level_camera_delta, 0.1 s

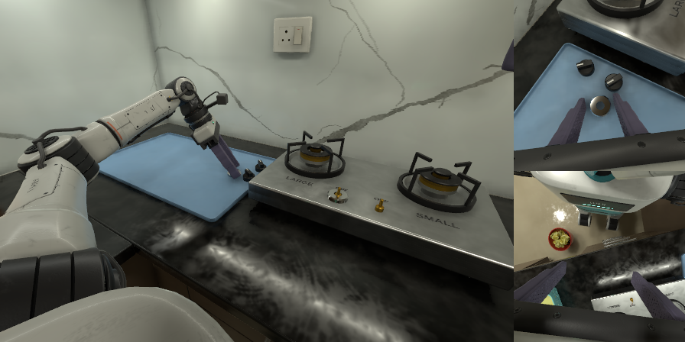R 173 0 69, 0 100 0, -59 0 81, 128. L -67 331 618, 48 87 5, 11 0 -99, 54. Base. Head 54 29. Camera 353, 0 48 88, 100 0 0

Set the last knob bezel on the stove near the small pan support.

R500500500 L500500500500500500460 B500500500 E499500
